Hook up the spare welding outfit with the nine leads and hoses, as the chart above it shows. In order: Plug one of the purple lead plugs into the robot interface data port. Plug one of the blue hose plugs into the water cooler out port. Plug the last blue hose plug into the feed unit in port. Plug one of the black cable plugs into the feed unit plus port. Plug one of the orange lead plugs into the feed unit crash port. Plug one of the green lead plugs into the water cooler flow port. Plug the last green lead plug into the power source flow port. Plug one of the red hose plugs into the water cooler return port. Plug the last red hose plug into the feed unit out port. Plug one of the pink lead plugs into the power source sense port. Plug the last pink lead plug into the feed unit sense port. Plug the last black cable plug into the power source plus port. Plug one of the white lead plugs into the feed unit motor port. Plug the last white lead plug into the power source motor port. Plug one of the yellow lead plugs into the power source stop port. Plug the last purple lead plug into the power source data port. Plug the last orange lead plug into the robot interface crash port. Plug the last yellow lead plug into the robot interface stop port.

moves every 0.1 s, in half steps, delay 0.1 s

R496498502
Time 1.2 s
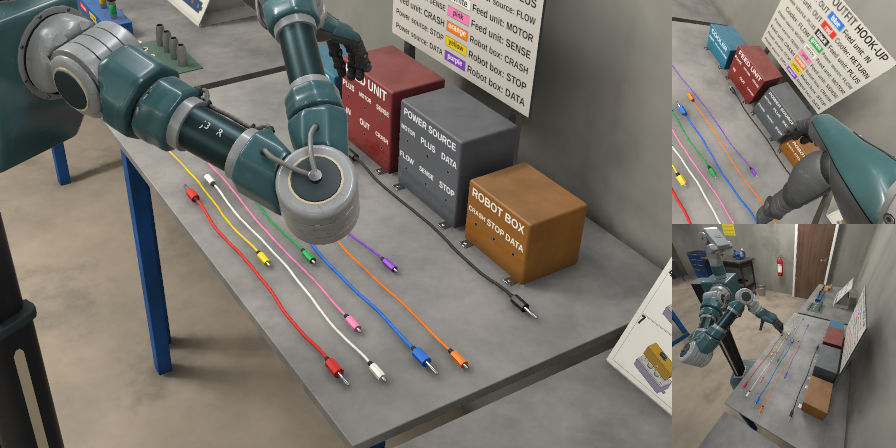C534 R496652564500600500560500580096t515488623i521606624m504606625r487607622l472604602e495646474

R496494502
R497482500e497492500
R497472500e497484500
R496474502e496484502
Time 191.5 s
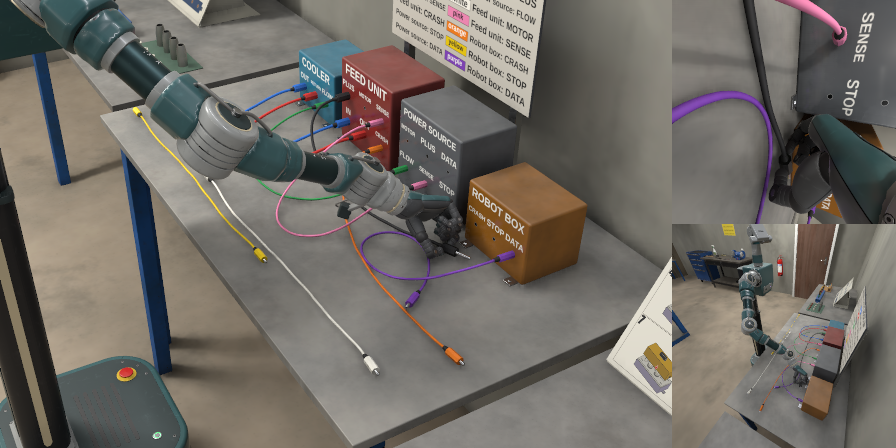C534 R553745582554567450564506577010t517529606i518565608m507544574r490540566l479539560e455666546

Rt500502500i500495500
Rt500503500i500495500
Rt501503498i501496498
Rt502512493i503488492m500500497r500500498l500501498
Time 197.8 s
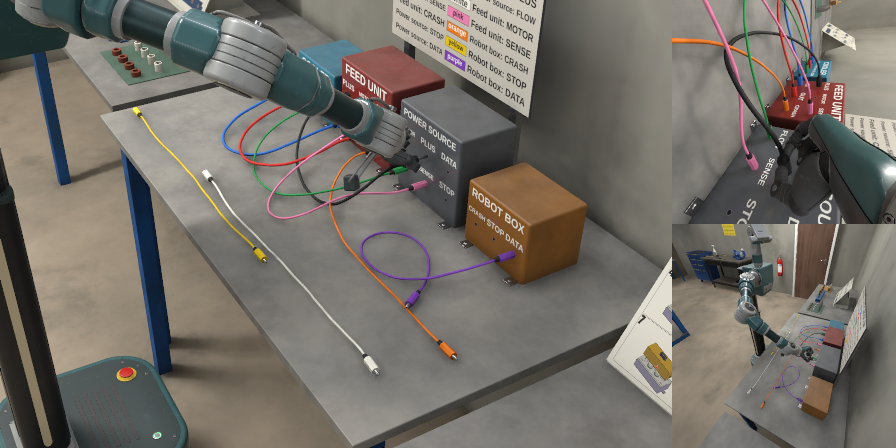C534 R536719618564568535448505586005t518532607i518560609m507545563r490542556l478541551e468632543

hold
hold
hold
hold
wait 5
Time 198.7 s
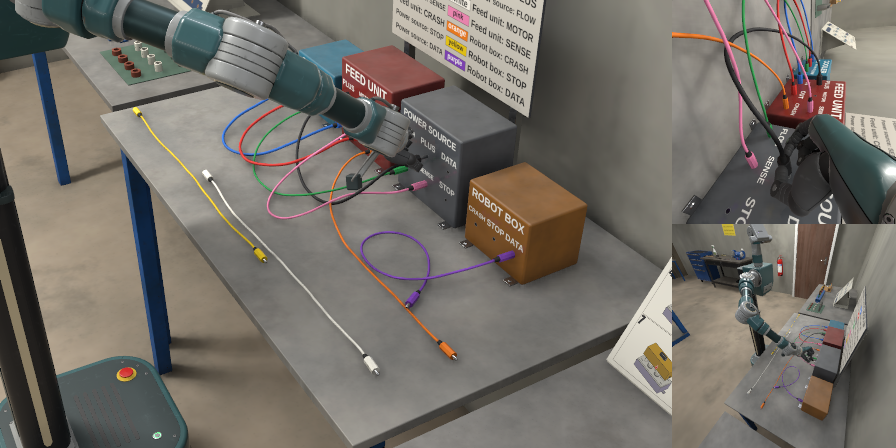C534 R537719618564568535449505586005t518532607i518559609m507545563r490542556l478541551e468633544

hold
hold
hold
hold
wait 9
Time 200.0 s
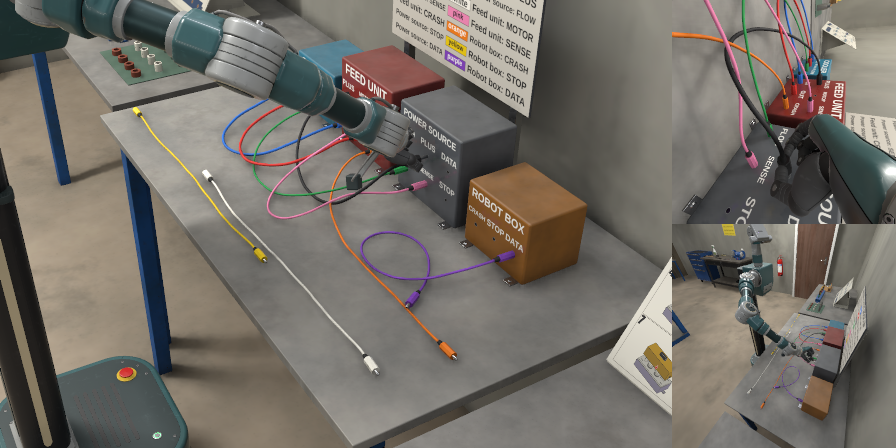C534 R537719618564568534449505586005t518532607i518559609m507545563r490542556l478541551e468633544

hold
hold
R501498504
R505496504
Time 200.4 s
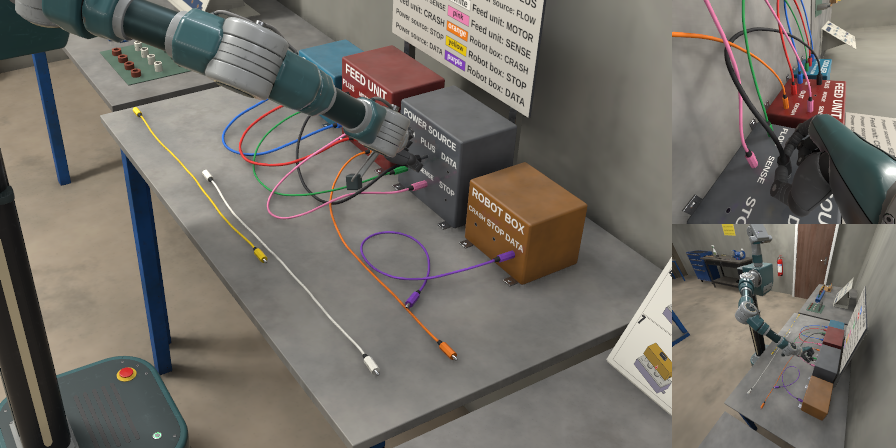C534 R537719618564568534449505586005t518532607i518559608m507545563r490542556l478541551e468633544

R509494505501498498500
R511494505
R510496507501498498500
R510496507
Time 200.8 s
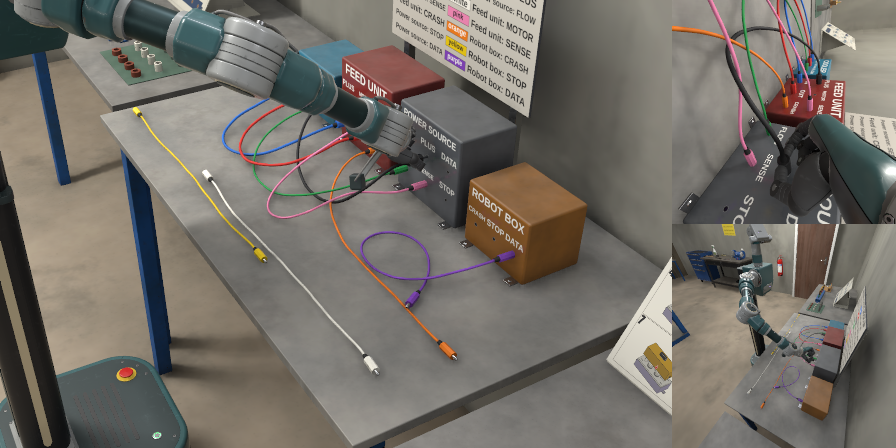C534 R538718619564568535448505585005t519532607i519559608m507545563r490542556l478541551e469633545

R509498505
R511498505
R515498505500500500500
R518496503500498500500
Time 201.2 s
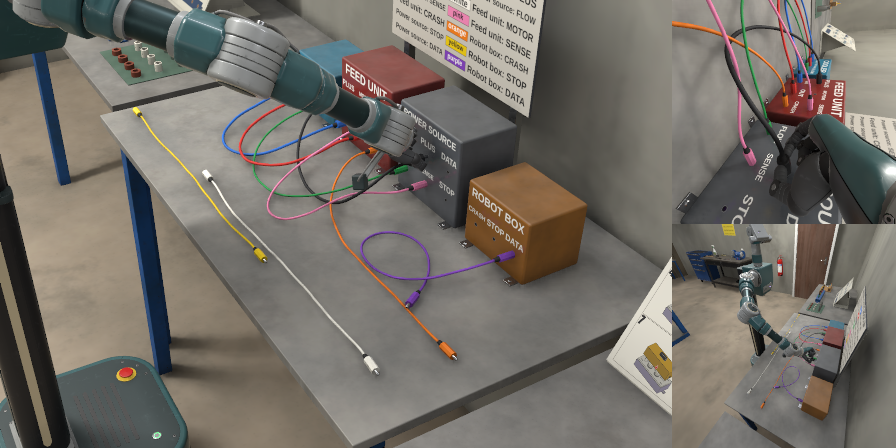C534 R539719620564568536447505585005t520532607i519559608m507545563r490542556l478541551e469634547

R520494504
R520492504
R521492506
R520492508t500524484i504478485r500501499
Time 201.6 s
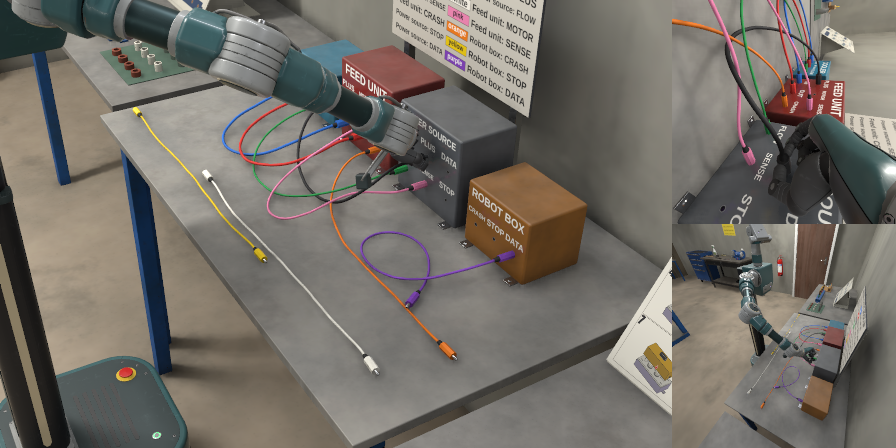C534 R539718620563568537446504584005t521532607i519559607m507545563r490542556l478541551e470634548

R522494509
R519496506501500498500
R516496503
R514496502
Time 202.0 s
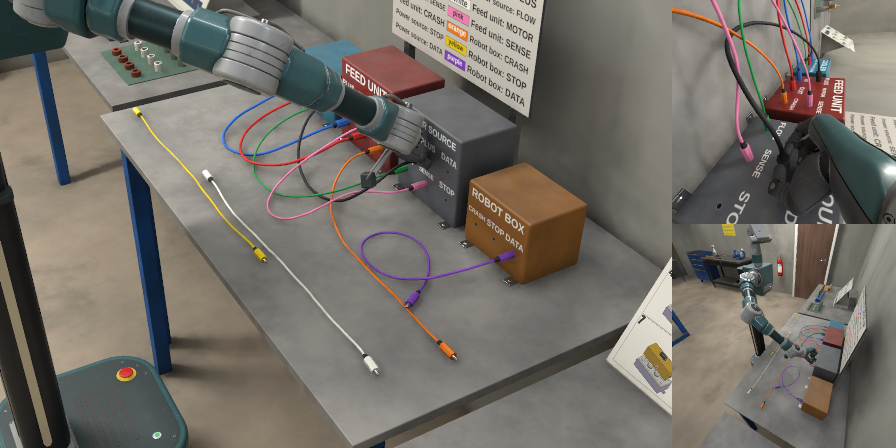C534 R541719621563568537445504584004t521533607i519559607m507545563r490543556l478541551e470635550

R514494502
R516494503
hold
R516494503
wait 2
